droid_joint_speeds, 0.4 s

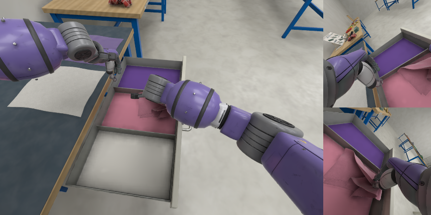R joints 80 8 -75 80 13 -87 69, 556 25 771, -1 -17 -99, 100 -8 0, 0, tips 15 39 125, 22 50 126, 4 50 125, -13 47 122. L joints 108 55 -94 100 52 -55 57, 591 232 882, 0 0 -100, -100 3 0, 27, tips 15 -26 124, 21 -67 125, 4 -68 125, -12 -68 122. Torso joints 408. Base. Head 6 54. Camera 167 7 1278, 58 6 -81, 10 -99 0

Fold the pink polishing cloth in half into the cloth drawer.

[-0.02, 0.06, 0.10, 0.26, 0.00, -0.22, 0.14, 1.00, 0.000, 0.000, 0.000, 0.000, 0.000, 0.000, 0.000, 0.000, 0.000, 0.000, 0.000, 0.000, 0.00, 0.00, 0.00, 0.00, 0.00, 0.00, 0.00, 0.72, 0.000, 0.000, 0.000, 0.000, 0.000, 0.000, 0.000, 0.000, 0.000, 0.000, 0.000, 0.000, 0.000, 0.000, 0.000, 0.000, 0.00, 0.00]
